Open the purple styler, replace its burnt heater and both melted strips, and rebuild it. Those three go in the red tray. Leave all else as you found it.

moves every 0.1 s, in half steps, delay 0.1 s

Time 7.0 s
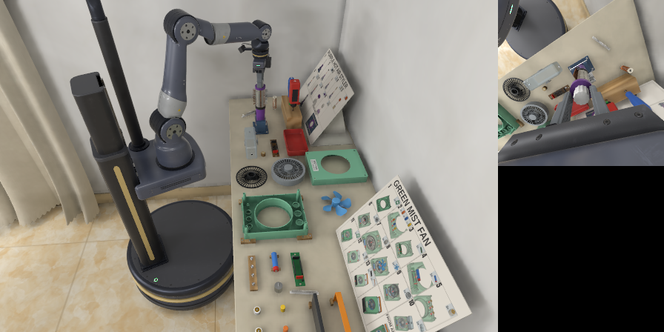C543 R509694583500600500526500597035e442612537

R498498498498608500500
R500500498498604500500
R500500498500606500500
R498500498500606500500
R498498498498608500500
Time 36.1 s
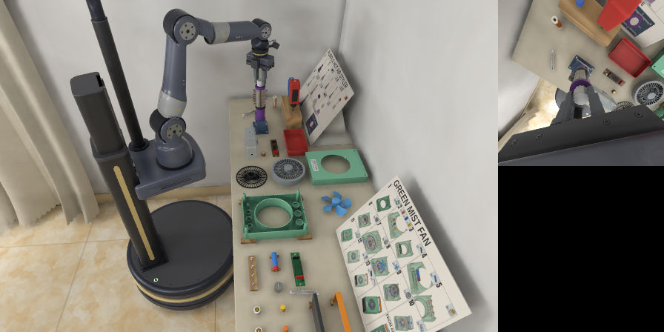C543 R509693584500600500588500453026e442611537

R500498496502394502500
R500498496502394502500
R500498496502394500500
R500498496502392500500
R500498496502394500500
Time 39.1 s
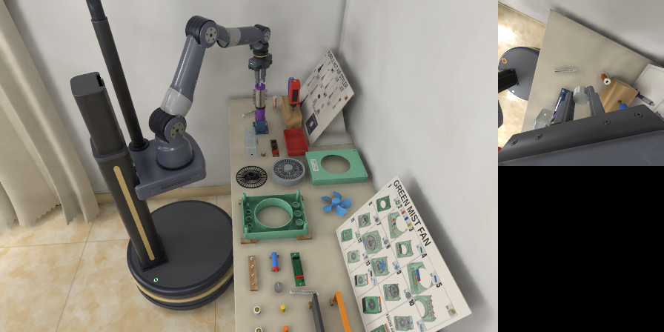C543 R509714620499600499576501565026e455625560

R500588538502566500500
R498594530502552500500
R498594518500538500500
R500592508500522500500
R500578500
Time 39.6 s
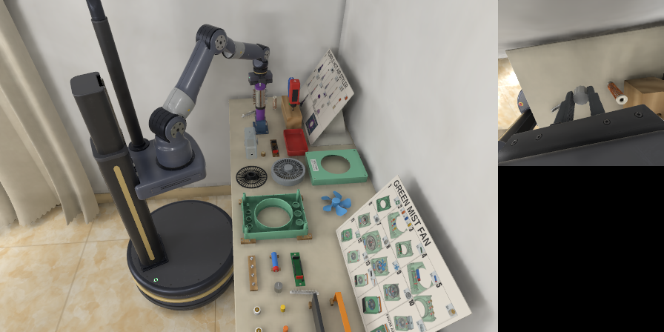C543 R509740629499600500598501521026e461637572

R500558496
R500534498
R500514498
R498504496
hold
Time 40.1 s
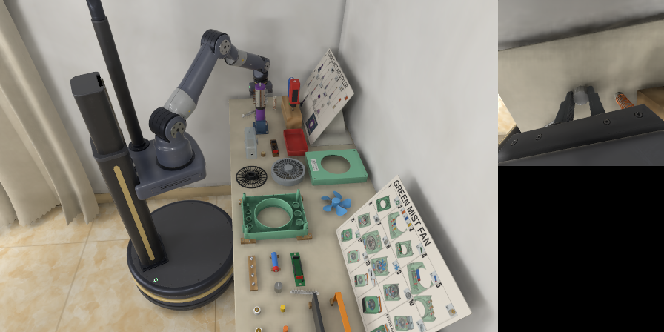C543 R509751629499600500598500520026e465644576

hold
R500500498500500500531
hold
hold
hold
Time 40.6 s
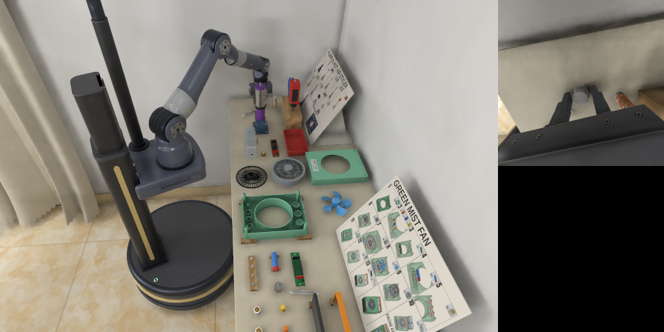C543 R509751629499600500598500520042e465644576

hold
hold
R498492498
R498470498
R498444496
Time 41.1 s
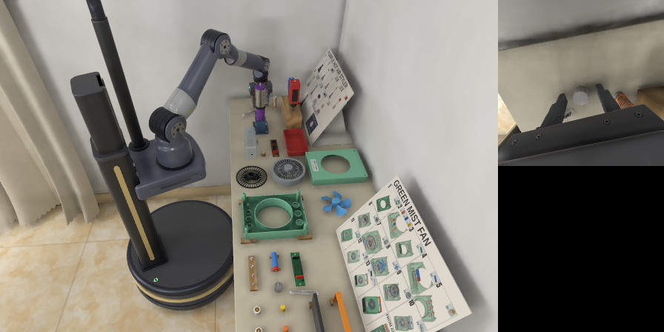C543 R509750629499600500598501520057e465644576

R500416488500506500500
R500398480500512500500
R498392466500516500500
R498396454500520500500
R500398446500524500500
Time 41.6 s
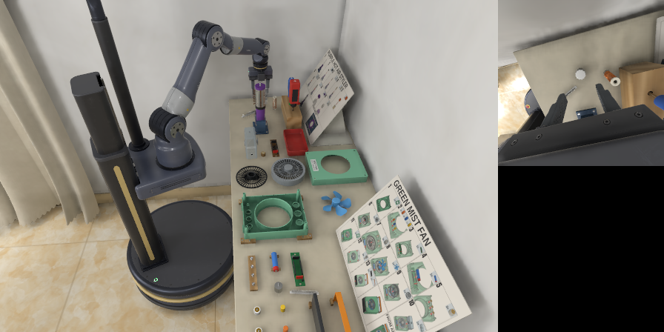C543 R509726623500600500599500510057e459632567

R498406440498528500500
R497410434498528500500
R497412428500528500500
R499416422500528502500
R499422418500526502500
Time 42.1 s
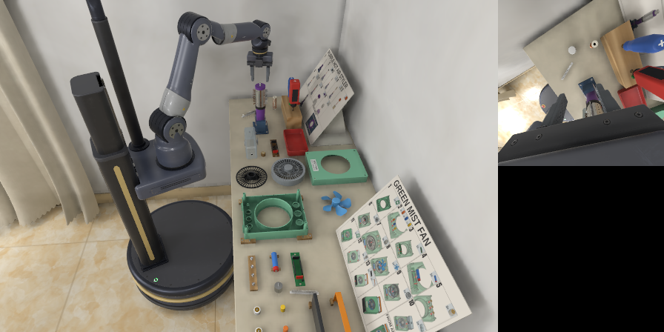C543 R509700606500600501599500484057e450619551

R499428414498522500500
R497442412498518500500
R497476430500512500500
R498510456
R500532478498502500500
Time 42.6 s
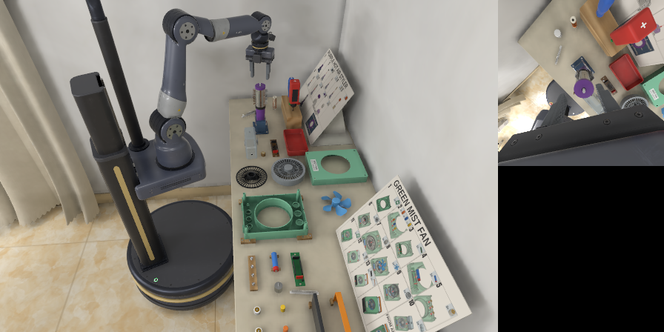C543 R509687585500600501595500468057e441611537

R500540492
R500540498
R500530500
R500516498
hold
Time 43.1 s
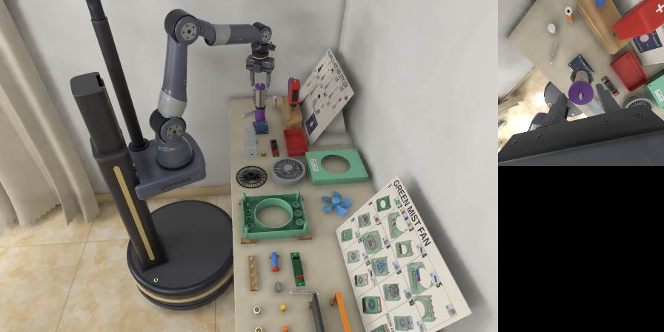C543 R509697584500600500594500467057e442612537

hold
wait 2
R498498500500500500480
hold
R500500498
hold
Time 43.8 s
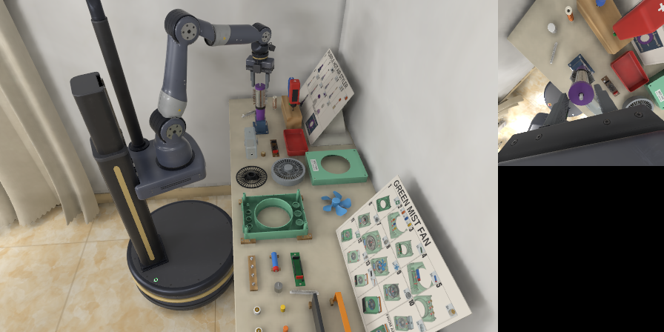C543 R509697584500600500594500467047e443612537

R500500498
hold
R500496498
R500478498
R500458498
R498448498
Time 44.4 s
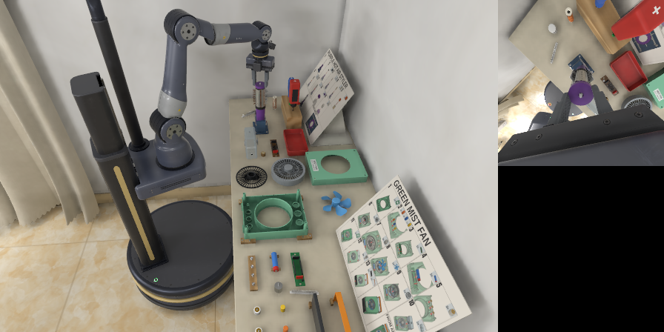C543 R509693583500600500594500467042e442612537

R496446500
R484442504500504500500
R466446508500508500500
R444472514500512500500
R428508521500518502500
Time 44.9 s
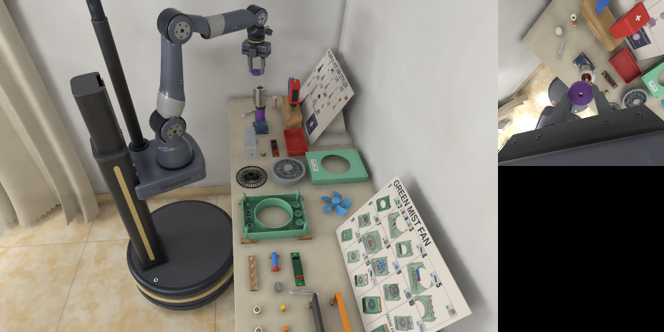C543 R503679585501600500593499463042e437610535

R426548521500526502500
R434578519500532500500
R448594512500534500500
R458604510502536500500
R470604508502536500500
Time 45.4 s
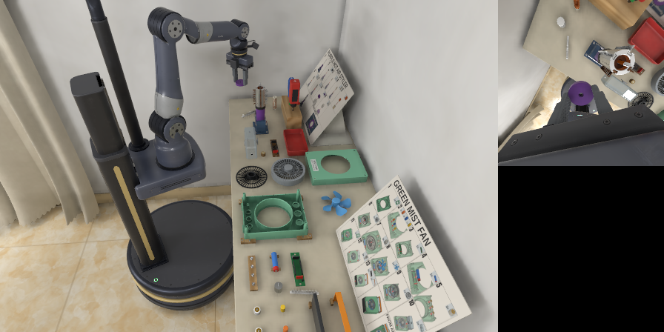C543 R486698590500600500579500439042e431608533

R478608504500536500500
R484610502500532500500
R490608502500528500500
R494606500502524500500
R496608498502518500500
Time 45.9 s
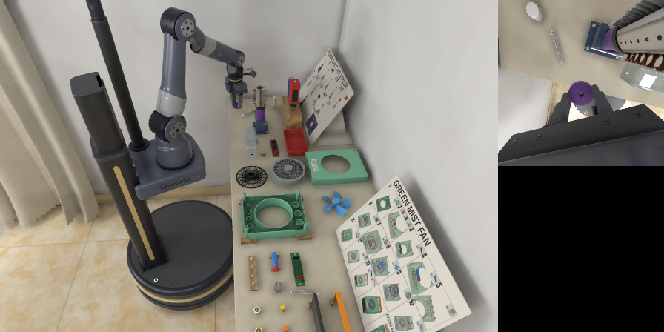C543 R481728592500600500557500418042e438612543

R498598498
R500582498500502500500
R500558498
R500534498
R498516498
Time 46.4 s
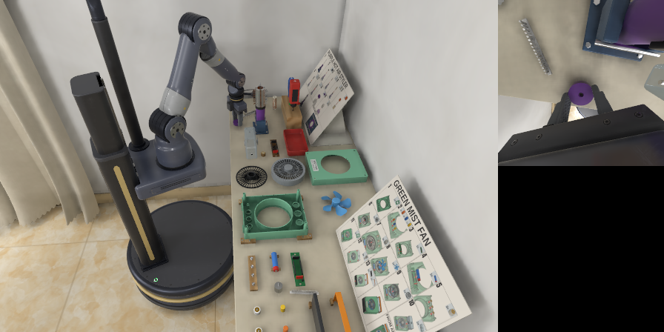C543 R481751592499600500552500415042e450621556

hold
hold
R500500498500500500515
hold
hold
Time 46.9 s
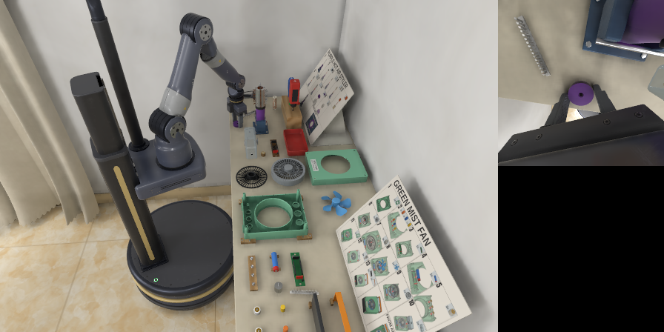C543 R481752592500600500552500415053e451622558

hold
R500486500
R500462500
R500436498506504490500
R502416494514512476500
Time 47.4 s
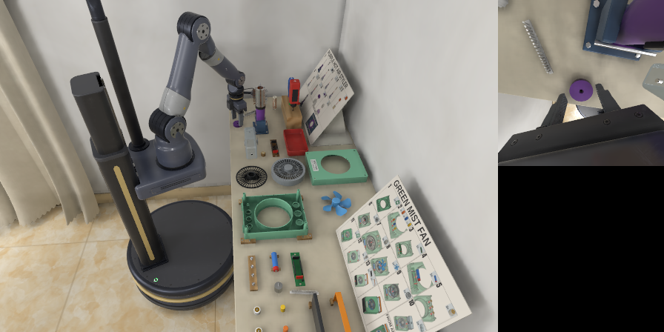C543 R481746592501600501552500414057e449620556

R504412490518520464500
R506424488520522458500
R506438490518520458500
R508450490514520462500
R508454490512518464500
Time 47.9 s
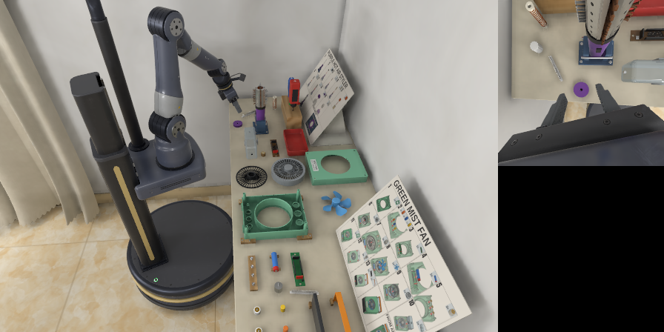C543 R482726590536592514536500407057e430609537

R508456490512516466500
R508454488510518464500
R512444484510522458500
R518434480510522454500
R526426476508522452500
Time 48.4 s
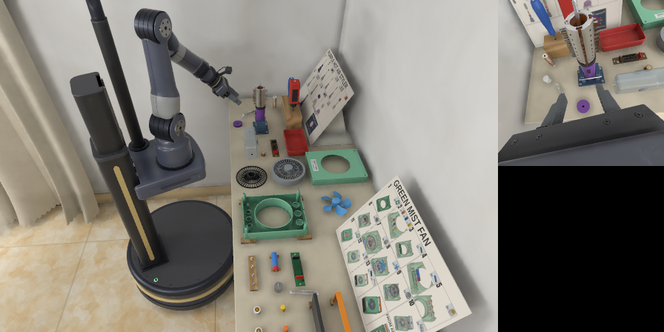C543 R484712587569571513519500402057e421607528

R534438478506520458500
R540468486504512472500
R534494492502506486500
R518500496
hold
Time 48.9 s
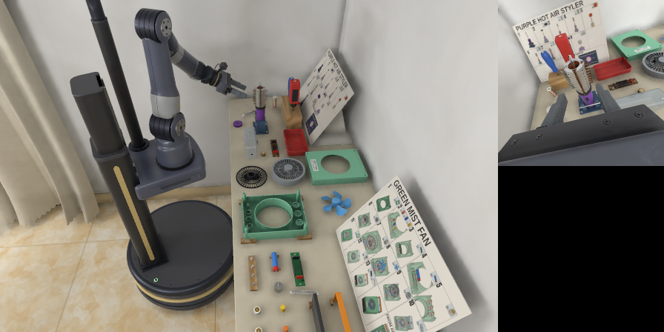C543 R493702583586550506507500400057e421607529

R500500498
hold
R512508500500500500461
R532520504
R540524506
R532518504
